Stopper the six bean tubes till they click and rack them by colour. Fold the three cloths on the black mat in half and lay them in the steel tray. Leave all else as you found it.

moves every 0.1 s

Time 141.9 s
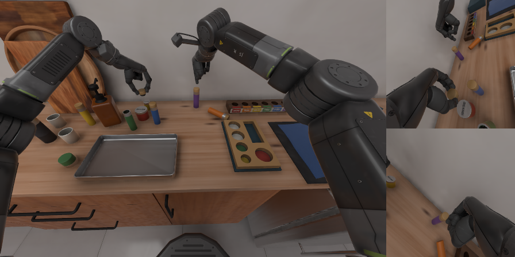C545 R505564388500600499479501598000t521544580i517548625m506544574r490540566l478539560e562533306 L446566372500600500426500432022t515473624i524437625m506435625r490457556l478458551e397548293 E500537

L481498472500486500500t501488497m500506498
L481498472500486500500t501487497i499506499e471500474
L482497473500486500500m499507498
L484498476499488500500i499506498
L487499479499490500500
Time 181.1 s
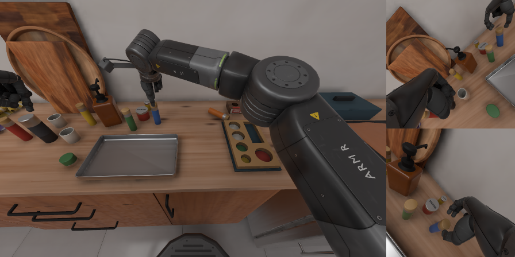C545 R458573365500600500466500594042t515518624i524575625m506575625r490540566l478539559e537531304 L381556327500600499492499400000t521456580i517452625m506456575r490460566l478461560e365551241 E500537

R501512498
R501509499e499510503
R501506499e499512503
R501503499e498509502
Re498502500
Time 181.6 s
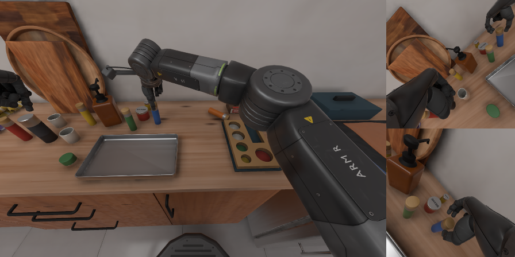C545 R458577365500600500466500594042t515518624i524575625m506575625r490540566l478539559e537535305 L381556327500600499492499400000t521456580i517452625m506456575r490460566l478461560e365551241 E500537

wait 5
R502498499
hold
hold
hold
R503499499
R504499498
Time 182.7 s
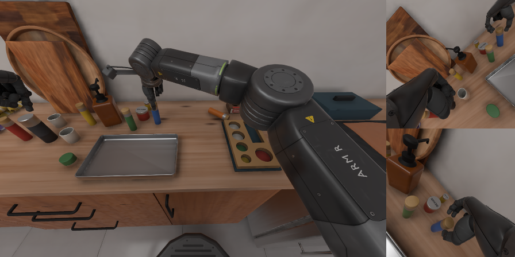C545 R458577365500600500466500594042t515518624i524575625m506575625r490540566l478539559e538534305 L381556327500600499492499400000t521456580i517452625m506456575r490460566l478461560e365551241 E500537

R504499498
hold
hold
R501498499
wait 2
Rt500505500i500495500m500495500
hold
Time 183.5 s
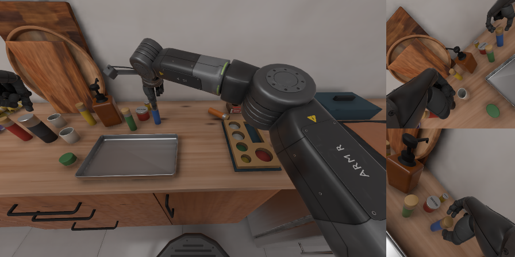C545 R459577365500600500466500594036t515521624i524572625m506572625r490540566l478539559e538534305 L381556327500600499492499400000t521456580i517452625m506456575r490460566l478461560e365551241 E500537

Rt500505500i500495500m500495500
Rt500504500i500495500m500495500
Rt500504500i500495500m500495500
Rt500504500i500495500m500495500
Rt500504500i500495500m500495500
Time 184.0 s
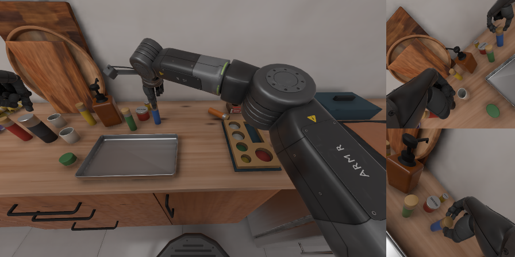C545 R459577365500600500466500594024t515526625i524565626m506565625r490540566l478539559e538534305 L381556327500600499492499400000t521456580i517452625m506456575r490460566l478461560e365551241 E500537

Rt500499500i499500500m500495500
Rt500505499i499498499m500499499
Rt501512497i499495498m500498498r500500497l501501498
hold
Rm500496499r500500497l501501497
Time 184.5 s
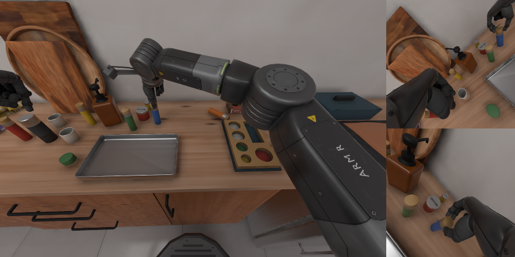C545 R459577365500600500466500594023t515527624i524565625m506564625r490540563l479539557e538534305 L381556327500600499492499400000t521456580i517452625m506456575r490460566l478461560e365551241 E500537

Ri499494499r500500497
Rr500500497l500500498
Rt501511497m500495498r500500497l500500498
Ri499493498r500500497l500500498
Rl500501498
Rt501512497r500501497l500501498
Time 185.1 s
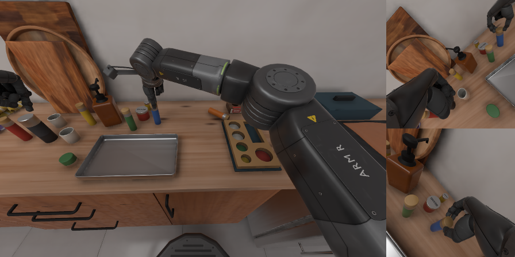C545 R459577365500600500466500594022t515527624i524565625m506564625r490540559l479540553e538534305 L381556327500600499492499400000t521456580i517452625m506456575r490460566l478461560e365551241 E500537

R501494499l500501498
R501490499m500495498
R501484499t501513497r499501499l500501499
R502483498i499493498
R504481499
